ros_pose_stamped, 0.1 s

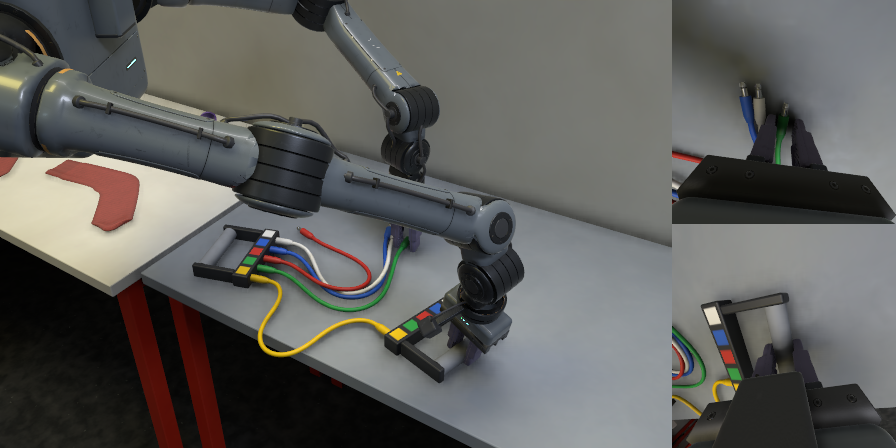R 598 -77 822, -9 29 -95, 68 -68 -27, 27. L 505 226 814, 3 6 -100, 92 -39 0, 25. Base. Camera 496 -876 1589, -10 83 -55, 100 9 -4
right_pose: {position: {x: 0.5979, y: -0.0768, z: 0.8225}, orientation: {x: -0.917, y: -0.370, z: -0.014, w: 0.151}}
right_gripper: {position: 0.0268}
left_pose: {position: {x: 0.5049, y: 0.2256, z: 0.8141}, orientation: {x: -0.834, y: -0.551, z: -0.030, w: 0.019}}
left_gripper: {position: 0.0246}
base: {forward: 0.0000, left: 0.0000, turn_left: 0.000}

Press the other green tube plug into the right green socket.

right_pose: {position: {x: 0.5975, y: -0.0768, z: 0.8226}, orientation: {x: -0.917, y: -0.368, z: -0.012, w: 0.153}}
right_gripper: {position: 0.0000}
left_pose: {position: {x: 0.5053, y: 0.2256, z: 0.8141}, orientation: {x: -0.834, y: -0.551, z: -0.030, w: 0.019}}
left_gripper: {position: 0.0000}
